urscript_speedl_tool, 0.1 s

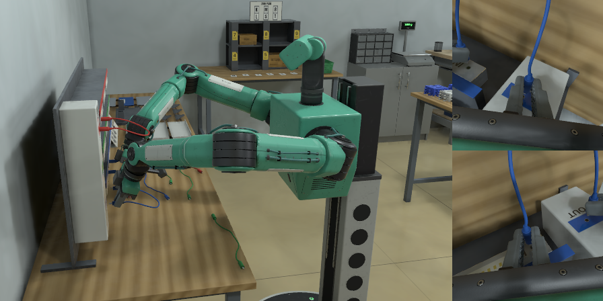R -357 645 1469, -32 86 -41, 20 -36 -91, 12. L -335 647 1350, -47 85 26, 19 38 -91, 12. Base. Camera 822, 0 33 94, 100 0 0

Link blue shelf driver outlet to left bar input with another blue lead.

speedl(in_tool([-0.039, 0.000, 0.008, 0.00, 0.00, 0.00]), a=5) # right
rq_move(255) # right
speedl(in_tool([-0.033, 0.002, 0.018, 0.00, 0.00, 0.00]), a=5) # left
rq_move(255) # left
set_base([0.000, 0.000, 0.00])
